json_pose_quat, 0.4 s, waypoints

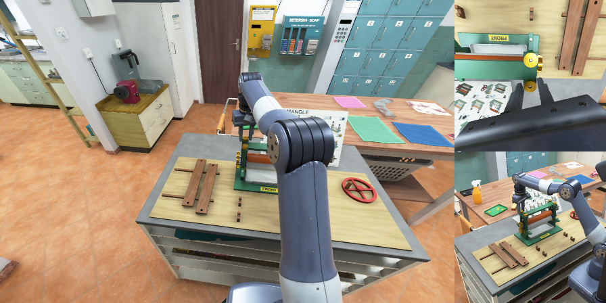R 613 169 229, 0 0 -100, -32 95 0, 31. Base. Camera 25 166 662, 75 10 -66, 14 -99 0
{"arm": {"position": [0.613, 0.169, 0.229], "rotation": [0.002, -0.163, 0.987, 0.000], "gripper": 0.031}, "base": [0.000, 0.000, 0.000]}

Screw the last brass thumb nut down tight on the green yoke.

{"arm": {"position": [0.614, 0.169, 0.229], "rotation": [0.001, -0.574, 0.819, 0.000]}}
